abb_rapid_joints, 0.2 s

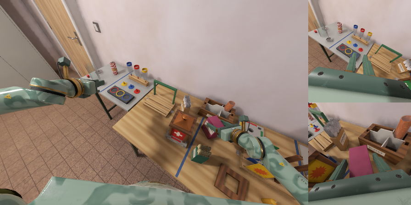R joints -11 48 -9 117 -159 39 3, 450 -311 114, 78 26 -57, 31 -95 0, 76. L joints 84 81 -89 138 42 -64 -89, 486 302 330, 87 -8 -49, -10 -100 0, 19. Torso joints 396. Base. Head 6 49. Camera 125 8 630, 66 6 -75, 10 -100 0
T_ROB_R: MoveAbsJ [-10.8,48.0,-8.7,117.3,-159.0,39.0,3.4], vmax, fine, tool0;
T_ROB_R: g_MoveTo 75.6;
T_ROB_L: MoveAbsJ [83.6,80.9,-88.6,137.7,41.7,-63.7,-88.7], vmax, fine, tool0;
T_ROB_L: g_MoveTo 19.3;
Set_torso [395.6];
Set_base [0.0,0.0,0.0];
Set_head [5.7,48.8];

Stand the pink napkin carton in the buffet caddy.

T_ROB_R: MoveAbsJ [-9.7,46.9,-9.9,115.7,-159.6,38.4,3.2], vmax, fine, tool0;
T_ROB_L: MoveAbsJ [83.5,80.9,-88.6,137.8,41.7,-63.6,-88.7], vmax, fine, tool0;
Set_base [0.0,-0.1,0.0];
